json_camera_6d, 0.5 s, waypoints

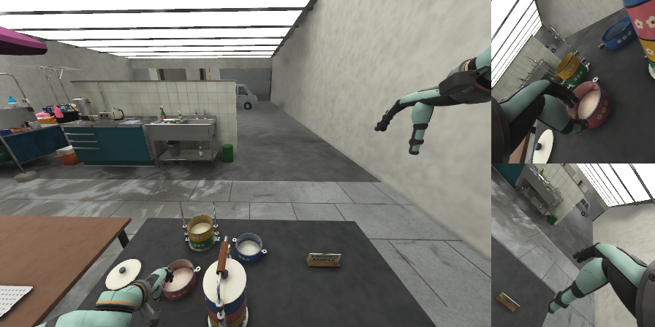R 319 -56 348, 1 80 61, 1 -61 79, 81, tips 13 -10 103, 18 89 104, 3 90 105. L -263 408 536, 2 82 58, -8 58 -81, 33, tips 13 -16 104, 20 -63 105, 5 -62 105. Base. Camera 697, 0 -90 -43
{"right": {"position": [0.319, -0.056, 0.348], "rotation": [-1.000, -0.002, 0.016, 0.015, -0.607, 0.795], "gripper": 0.081, "thumb": [0.013, -0.010, 0.103], "index": [0.018, 0.089, 0.104], "middle": [0.003, 0.090, 0.105]}, "left": {"position": [-0.263, 0.408, 0.536], "rotation": [0.997, 0.029, -0.074, -0.077, 0.576, -0.814], "gripper": 0.033, "thumb": [0.013, -0.016, 0.104], "index": [0.020, -0.063, 0.105], "middle": [0.005, -0.062, 0.105]}, "base": [0.000, 0.000, 0.000]}

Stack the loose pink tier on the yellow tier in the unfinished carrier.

{"right": {"position": [0.319, -0.056, 0.348], "rotation": [-1.000, -0.003, 0.016, 0.015, -0.607, 0.795], "gripper": 0.081, "thumb": [0.013, -0.010, 0.103], "index": [0.018, 0.089, 0.104], "middle": [0.003, 0.090, 0.105]}, "left": {"position": [-0.261, 0.440, 0.573], "rotation": [0.997, 0.029, -0.075, -0.077, 0.576, -0.814], "gripper": 0.034, "thumb": [0.013, -0.016, 0.104], "index": [0.020, -0.063, 0.105], "middle": [0.005, -0.062, 0.105]}, "base": [0.000, 0.000, 0.000]}
